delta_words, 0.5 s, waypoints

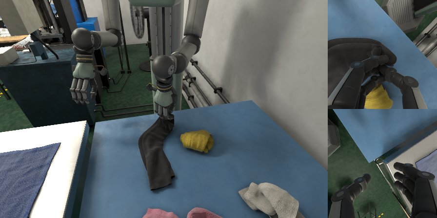R -327 397 582, -7 93 -37, -18 -37 -91, 50, tips 0 -35 145, 23 32 146, 0 33 147, -23 33 146. L 7 471 555, 6 99 10, 66 -12 74, 0, tips 0 3 142, 23 3 142, 0 -11 147, -23 4 141. Base. Camera 1378, -1 62 78, 100 2 0

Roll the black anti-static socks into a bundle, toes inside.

R right 0 open 1t500499500i500501500m500500500r500500500 L left 17 up 1 near 19 tipaway 8 tipright 4t500484491i500501500m500516494r500500500 B500500500
